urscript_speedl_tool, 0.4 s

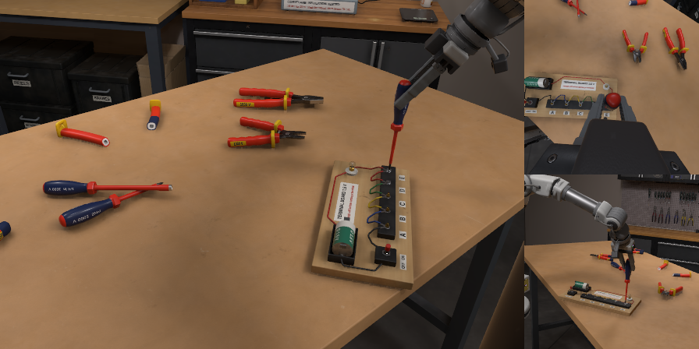R 270 363 830, -52 83 18, 26 -4 96, 27. Camera 556, 1 54 84, 100 -2 0

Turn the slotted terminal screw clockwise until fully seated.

speedl(in_tool([-0.002, 0.002, -0.001, -0.72, -0.05, 1.11]), a=5)
rq_move(254)
